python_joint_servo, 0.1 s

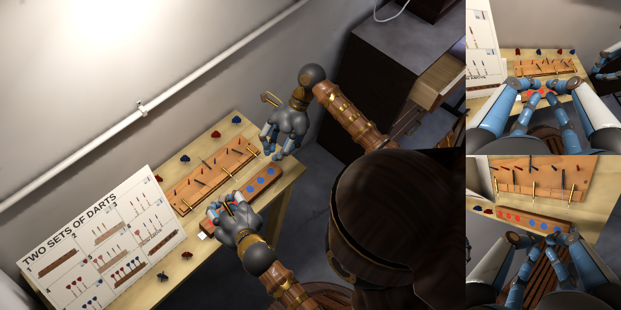R joints 14 -1 -11 103 27 -103 131, 523 -138 152, -3 45 -89, -63 -70 -33, 22, tips 0 -21 179, 20 0 179, 0 20 179, -20 0 179. L joints -6 -36 1 125 27 -38 119, 471 131 207, 74 -34 -58, 27 -64 72, 22, tips 0 21 179, 20 0 178, 0 -21 179, -20 0 178. Torso joints 711. Base. Camera 46 575 1431, 37 -40 -84, -70 -71 3
right.servo_j([0.239, -0.011, -0.186, 1.789, 0.474, -1.806, 2.294])
right.gripper.move(0.022)
right.move_thumb(0.000, -0.021, 0.179)
right.move_index(0.020, 0.000, 0.179)
right.move_middle(0.000, 0.020, 0.179)
right.move_ring(-0.020, 0.000, 0.179)
left.servo_j([-0.104, -0.634, 0.014, 2.176, 0.466, -0.664, 2.085])
left.gripper.move(0.022)
left.move_thumb(0.000, 0.021, 0.179)
left.move_index(0.020, 0.000, 0.178)
left.move_middle(0.000, -0.021, 0.179)
left.move_ring(-0.020, 0.000, 0.178)
torso.move(0.711)
base.move(0.000, 0.000, 0.000)

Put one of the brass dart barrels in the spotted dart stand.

right.servo_j([0.237, -0.024, -0.187, 1.769, 0.441, -1.807, 2.375])
right.gripper.move(0.021)
right.move_thumb(0.000, -0.020, 0.179)
right.move_middle(0.000, 0.021, 0.179)
left.move_index(0.021, 0.000, 0.179)
left.move_middle(0.000, -0.020, 0.179)
left.move_ring(-0.021, 0.000, 0.179)
base.move(0.000, 0.000, -0.001)
